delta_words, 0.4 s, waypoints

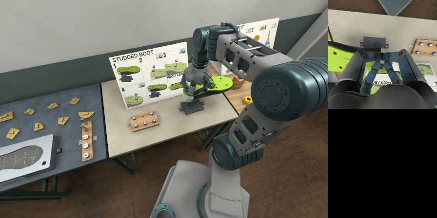R 137 506 427, 0 100 0, -93 0 38, 13, tips 0 -16 156, 16 0 157, 0 16 157, -17 0 156. Base. Head 25 57. Camera 1494, 0 84 54, 100 0 0

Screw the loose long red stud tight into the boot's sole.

R right 0 cw 52 close 13t500509495i483500491m500482490r515500492 B500500500
